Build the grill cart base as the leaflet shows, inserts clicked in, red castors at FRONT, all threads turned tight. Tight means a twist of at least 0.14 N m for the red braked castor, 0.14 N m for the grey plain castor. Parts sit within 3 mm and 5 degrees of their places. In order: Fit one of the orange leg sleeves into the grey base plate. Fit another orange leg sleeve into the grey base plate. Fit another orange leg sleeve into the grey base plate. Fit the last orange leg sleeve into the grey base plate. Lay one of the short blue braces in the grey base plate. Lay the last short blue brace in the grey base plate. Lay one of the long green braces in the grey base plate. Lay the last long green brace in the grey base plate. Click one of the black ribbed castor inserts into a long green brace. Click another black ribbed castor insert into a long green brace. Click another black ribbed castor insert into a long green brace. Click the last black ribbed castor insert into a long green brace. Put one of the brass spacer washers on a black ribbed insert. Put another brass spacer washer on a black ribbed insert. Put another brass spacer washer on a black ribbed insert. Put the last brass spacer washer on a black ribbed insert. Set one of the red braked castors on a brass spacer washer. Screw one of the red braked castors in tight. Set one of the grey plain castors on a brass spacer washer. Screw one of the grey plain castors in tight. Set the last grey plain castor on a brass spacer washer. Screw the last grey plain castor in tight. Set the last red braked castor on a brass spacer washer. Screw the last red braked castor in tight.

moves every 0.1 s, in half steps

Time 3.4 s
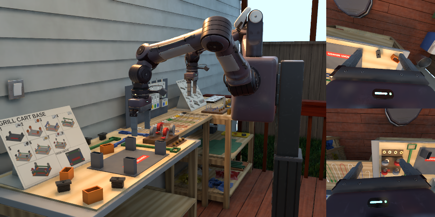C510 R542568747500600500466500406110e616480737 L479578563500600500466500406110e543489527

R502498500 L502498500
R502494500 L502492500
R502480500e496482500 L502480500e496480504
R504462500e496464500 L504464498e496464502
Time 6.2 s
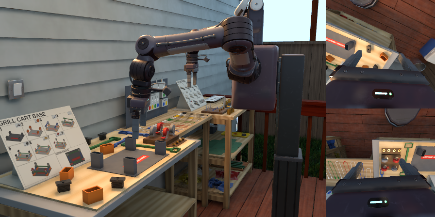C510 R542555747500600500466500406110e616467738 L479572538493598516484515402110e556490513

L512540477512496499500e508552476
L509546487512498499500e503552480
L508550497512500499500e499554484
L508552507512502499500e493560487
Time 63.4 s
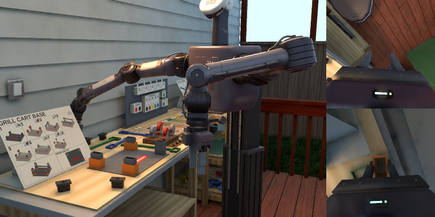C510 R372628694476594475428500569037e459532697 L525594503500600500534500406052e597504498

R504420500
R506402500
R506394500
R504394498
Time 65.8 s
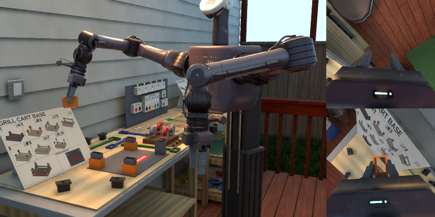C510 R392559630469594486459499591037e461498696 L526594503500600500534500406052e597504498

R571496431500514500500e494470466
R566500436500514498500e495468460
R547506453500510498500e494480468
R526512476500506500500e493496480
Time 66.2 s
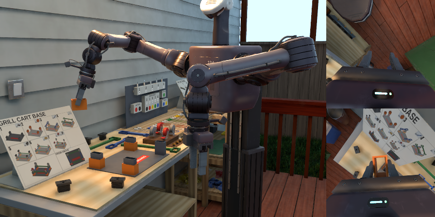C510 R406560616468594490468499595037e461492690 L526594503500600500534500406052e597504498

R513510491e495500488
R506506496
R504502500498500500500
hold
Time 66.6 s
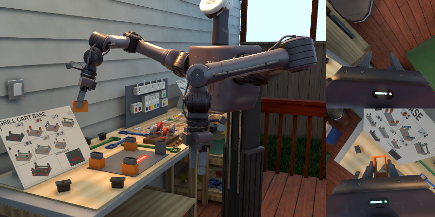C510 R407562615468594489469500595037e460493689 L526594503500600500534500406052e597504498

hold
hold
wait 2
R500500502
R500500504
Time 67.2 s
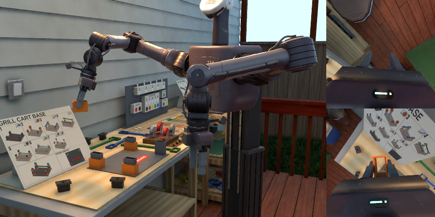C510 R407562615468594489469500595037e460493689 L526594503500600500534500406052e597504498

R502500504
hold
hold
B499499499
B492495492
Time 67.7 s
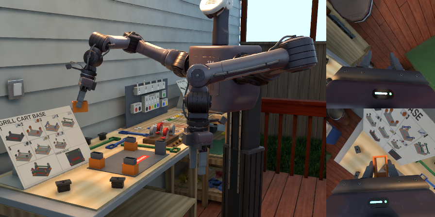C510 R407562615467594489469500595037e460493690 L526594503500600500534500406052e597504498

B479488480
B466481469
B459477463
B461478465
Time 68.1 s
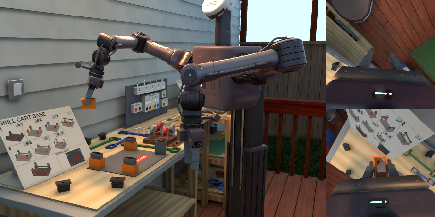C510 R413562642467594492477500597037e473493714 L522594520500600500526500403052e593504510

B471484473
B485492486
B493495492
B487489486
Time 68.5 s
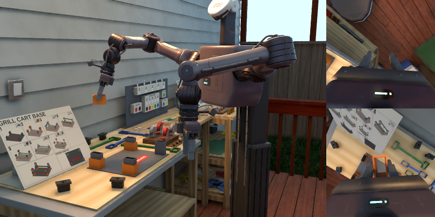C510 R419562662466594494483500598037e482493726 L521594534500600500521500402052e590504519

B475480473
B465473464
B463472461
B467477466
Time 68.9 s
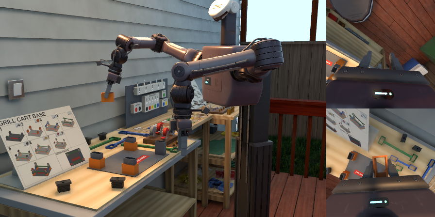C510 R426562687466594497491499600037e498493754 L517594551500600500513500401052e585504534

B480485480
hold
hold
hold
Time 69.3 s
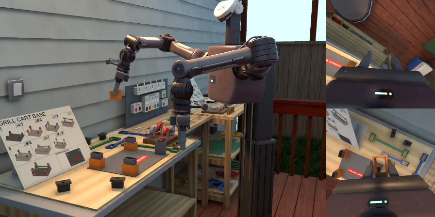C510 R433562703466594499496500600037e503492759 L516594563500600500508500400052e583505540

hold
hold
hold
hold
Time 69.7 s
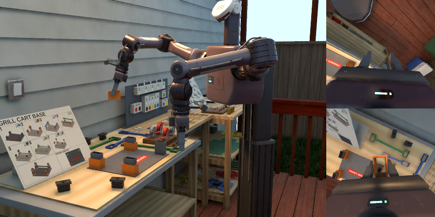C510 R433562704466594498496500600037e504493761 L516593564499600500508500400052e583504539

hold
hold
hold
hold
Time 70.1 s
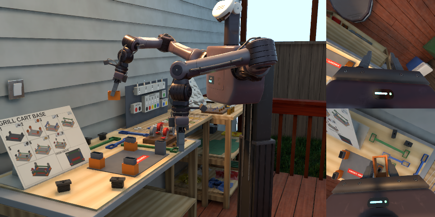C510 R432562703466594499496500600037e504493760 L516594563500600500508500400052e583504539

hold
hold
hold
hold
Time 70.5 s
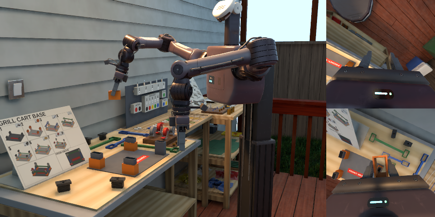C510 R432562704466594498496500600037e504493761 L516594563500600500508500400052e583504539

hold
R523512491500504500500
R545530485500510500500
R564544478500514500500
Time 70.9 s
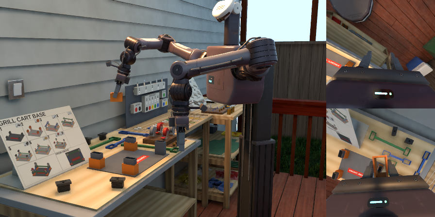C510 R435564702466594499498500600037e504494761 L516594563500600500508500400052e583504539

R574554471500516500500
R580560469500518500500
R580560467500518500500
R580560467500520500500e476502468
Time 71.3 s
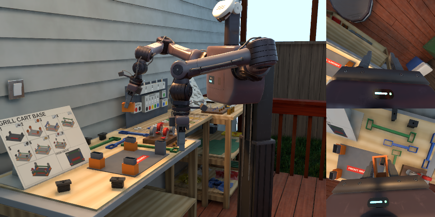C510 R453579695466594505513500599037e501497759 L516594563500600500508500400052e583504539

R582560469500520500500e471504456
R582560469500518500500e467508450
R582560467498518500500e468496434
R580560469498520498500e469490420
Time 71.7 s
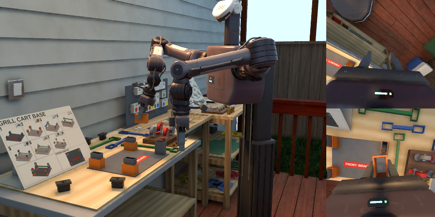C510 R471593687467594509527500596037e494497747 L516594563500600500508500400052e583504539

R580560469500520498500
R580558469500518500500
R574556473500516500500e477514400
R553544482500512500500e487506419
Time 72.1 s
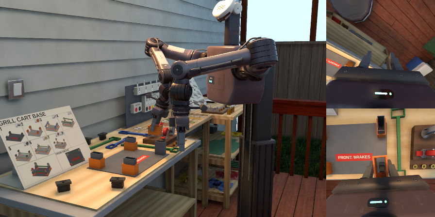C510 R489606680469594514540500592037e488499726 L516594563500600500508500400052e583504539

R533528490500508500500e493512453
R518518497e495514480
R508508501498502500500
hold
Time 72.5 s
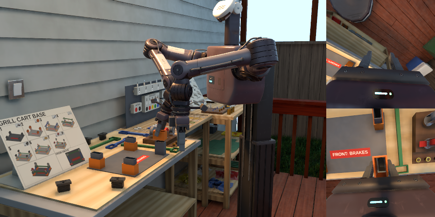C510 R493611679469594515544500590037e487501719 L516594563500600500508500400052e583504539

R502500502
hold
hold
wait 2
R500498504
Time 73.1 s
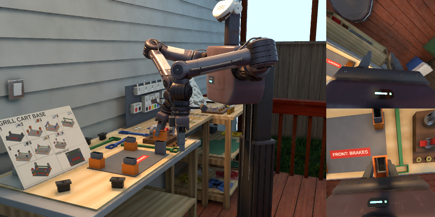C510 R493611679469594515544500590037e487501719 L516594563500600500508500400052e583504539

R500498506
hold
hold
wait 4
R504502500
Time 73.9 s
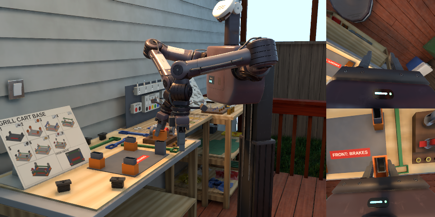C510 R493611679469594515544500590037e487501720 L516594563500600500508500400052e583504539

R508506499500502500500
R506510500
R502514502
R502518502
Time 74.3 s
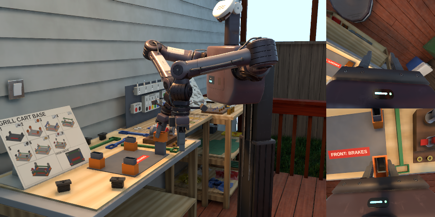C510 R494613678470594515545500589037e486503718 L516594563500600500508500400052e583504539

R502522502
R502534502
R502544502
R502552502
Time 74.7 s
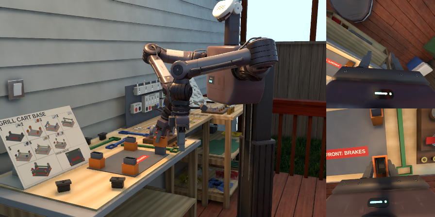C510 R494621679470594516545500589037e485509716 L516594563500600500508500400052e583504539

R502552502
R502540502e499522482
R502526502500500500515e499516486
R502512502e498518502
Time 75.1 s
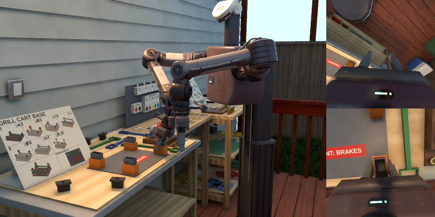C510 R494630679470594516545500589037e485515713 L516594563500600500508500400052e583504539

R502506502e497518510
hold
hold
hold
hold
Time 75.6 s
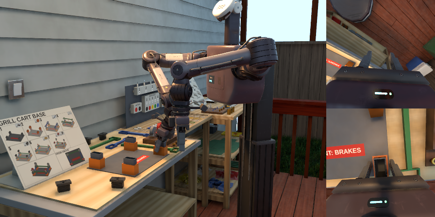C510 R494631679470594516545500589052e484517714 L516594563500600500508500400052e583504539

R502500502
hold
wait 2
R502472502
R502444502
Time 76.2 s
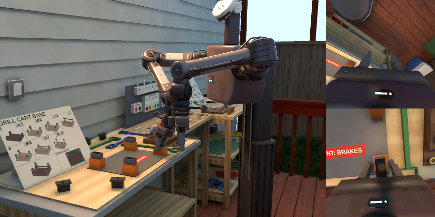C510 R494629679470594516545500590052e484515715 L516594563500600500508500400052e583504539

R500426504
R495420510500500500488
R476438536498500496500
R454466565496498494500e522466614
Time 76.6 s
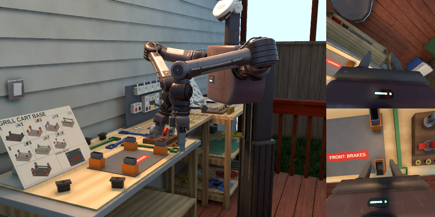C510 R490612684471595514544500590048e486505725 L516594562500600500508500400052e583504539

R442486580496498494500e531484628
R438496584497500492500e539516631
R438500584497500492500e549538632
R440502586497498492500e556538614
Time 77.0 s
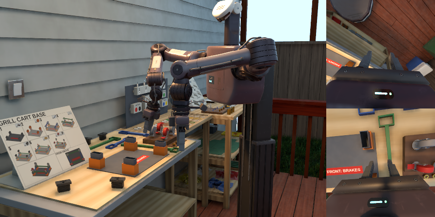C510 R476612702477597511544500590040e495507755 L516594563500600500508500400052e583504539

R440500586496498494500e560534594
R440500586496500494500e553532570
R446504589497500492500
R450508591496498494500
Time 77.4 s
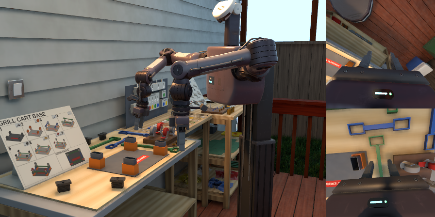C510 R463613722483598508543500590040e508513772 L516594563500600500508500400052e583505539

R458514593496498494500
R467518596497498492500
R477522599497498492500e530524524 Le492500501
R483526599496498494500
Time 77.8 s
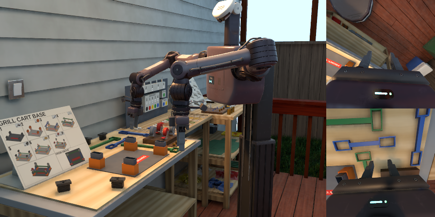C510 R455617744489599505542500591040e517518780 L516594563500600500508500400052e583505539

R487528599496500494500
R485526597496500494500
R487528599499498492500
R487528597499498492500
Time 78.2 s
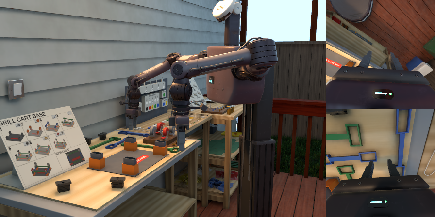C510 R452624766496600502541500591040e520520782 L516594563500600500508500400052e583505539

R488528595496498494500
R490526590496500494500
R494522566498500496500
R495516538
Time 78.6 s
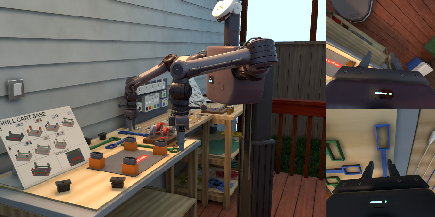C510 R449630783500600499541501591040e515522778 L516594563500600500508500400052e583505539

R501510520
R501504508500500500500
hold
hold
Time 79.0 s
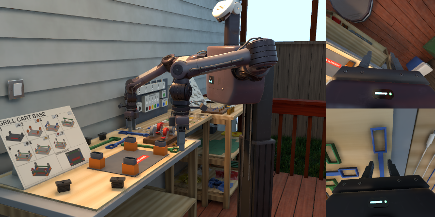C510 R449632785500600499540501591040e513523777 L516594563500600500508500400052e583505539

hold
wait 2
R504496496
hold
R504496496
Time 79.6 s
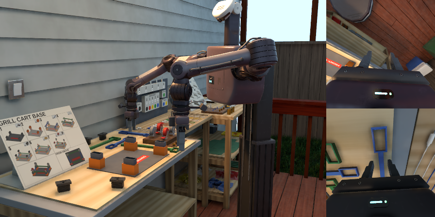C510 R449631785500600499540501591040e514523777 L516594563500600500508500400052e583505539

hold
hold
R500508504502502500500
R495518508
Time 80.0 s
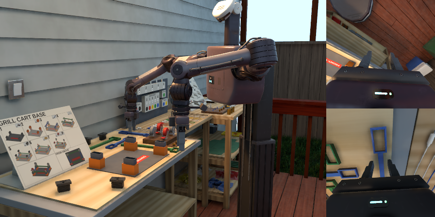C510 R449633785500600500541500591040e513523777 L516594563500600500508500400052e583505539

R496520504
R500518500500500498469
R504510498
R504502498
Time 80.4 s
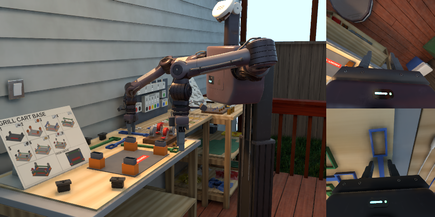C510 R448637785501600500541500591033e510525775 L516594563500600500508500400052e583505539

hold
hold
R502498498
hold
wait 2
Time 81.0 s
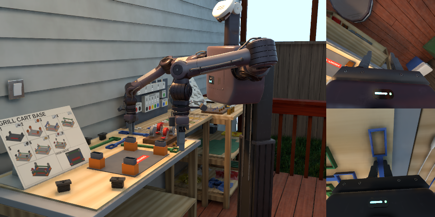C510 R449637786501600500541500591015e510525775 L516594563500600500508500400052e583505539

R502474498
R502448498
R502422496
R507406490500502500500
